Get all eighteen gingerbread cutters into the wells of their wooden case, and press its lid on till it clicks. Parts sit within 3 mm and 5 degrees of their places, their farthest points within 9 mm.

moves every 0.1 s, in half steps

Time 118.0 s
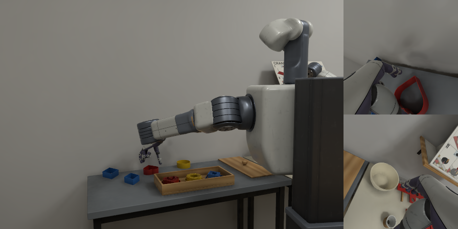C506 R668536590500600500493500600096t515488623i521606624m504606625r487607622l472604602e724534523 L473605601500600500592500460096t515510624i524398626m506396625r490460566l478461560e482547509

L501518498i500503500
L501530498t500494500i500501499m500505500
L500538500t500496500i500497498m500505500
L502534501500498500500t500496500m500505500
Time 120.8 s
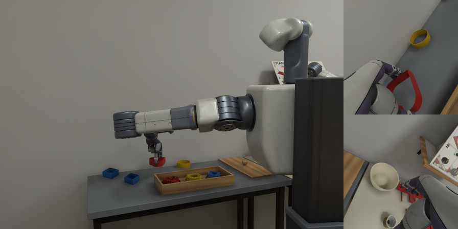C506 R668536590500600500493500600096t515488623i521606624m504606625r487607622l472604602e724534523 L484596577500600500480499402077t515496625i524401627m506406625r490458556l478459551e465534475

L524502451500586500500
L522502450500586500500
L525502449498586499500
L525500449499588497500
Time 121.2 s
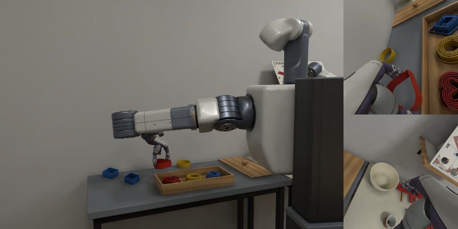C506 R668536590500600500493500600096t515488623i521606624m504606625r487607622l472604602e724534523 L489596567499600500429499430077t515496625i524401627m506406625r490458556l478459551e465534472

L525500449499588497500e504506519
L525504449498588499500e505504525
L526506448498588499500e506512526
L526510448498588499500e508518527
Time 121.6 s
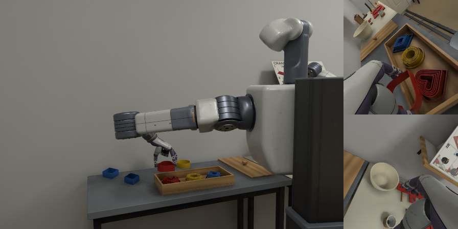C506 R668536590500600500493500600096t515488623i521606624m504606625r487607622l472604602e724534523 L494596556500600501401500483077t515496625i524401627m506406625r490458556l478459551e465535476

L525512449498586499500e508516530
L523514453497580501500
L521514459497572501500
L514510469499552502500
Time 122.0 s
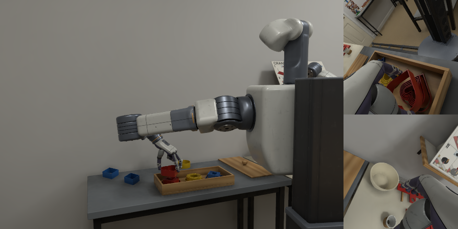C506 R668536590500600500493500600096t515488623i521606624m504606625r487607622l472604602e724534523 L499599547500600501407500536077t515496625i524401627m506406625r490458556l478459551e467538481

L510508482497528501500
L502504494498510499500
L501502498498504499500
hold
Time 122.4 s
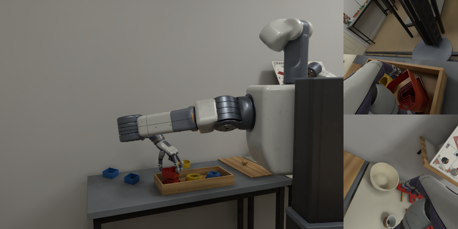C506 R668536590500600500493500600096t515488623i521606624m504606625r487607622l472604602e724534524 L499599546500600500410500543077t515496625i524401627m506406625r490458556l478459551e467539482

hold
L500508500
L502520501
L502532501
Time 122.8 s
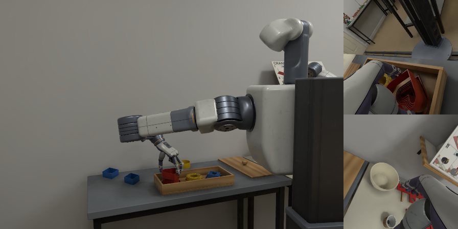C506 R668536590500600500493500600096t515488623i521606624m504606625r487607622l472604602e724534523 L499602546500600500410500543077t515496625i524401627m506406625r490458556l478459551e467539482

L499536502
L498536499
L500532500
L500526500
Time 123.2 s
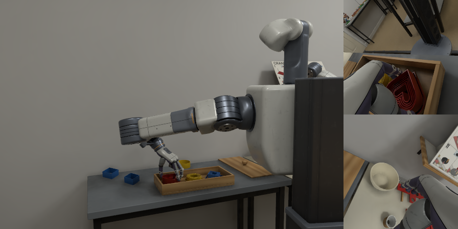C506 R668536590500600500493500600096t515488623i521606624m504606625r487607622l472604602e724534523 L499609546500600500410500543077t515496625i524401627m506406625r490458556l478459551e468541483

L500522500
L500514500
L502508501
hold
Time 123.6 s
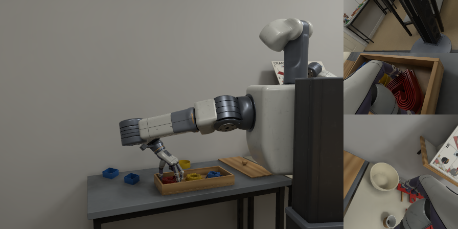C506 R668536590500600500493500600096t515488623i521606624m504606625r487607622l472604602e724534523 L499611546500600500410500543077t515496625i524401627m506406625r490458556l478459551e469543484

L500502500
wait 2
Lt500497500m500503500
L500504500t501500500m500501500
L500502500t500502500i500498499m500498500
Lt500502500i500499500m500498500
L500498500i500503500m500498500
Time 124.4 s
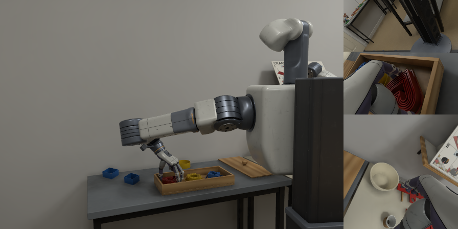C506 R668536590500600500493500600096t515488623i521606624m504606625r487607622l472604602e724534523 L499611546500600500410500543081t516498625i524400626m506404625r490458556l478459551e469543484

L500496500t500503500i500506500m500498500r500500501l500500501
L500486500t500505500i500503499r500500503l500500503
L500474500i500499499r500501503l500501503
L497458501502498501500r500502507l501502505
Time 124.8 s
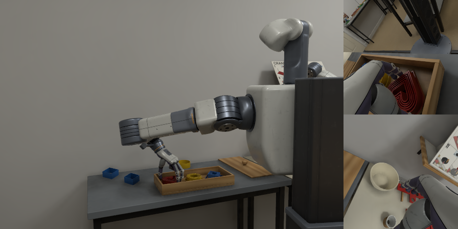C506 R668536590500600500493500600096t515488623i521606624m504606625r487607622l472604602e724534523 L499609546500600500410500543084t515503625i524405626m506403625r490458559l478459553e468542483

L493448503500494500500i500498500l500501503
L473452511500478500500t500501500l500500503
L451464522500460500500r500500502l500500502
L423480534500440500500r500500502
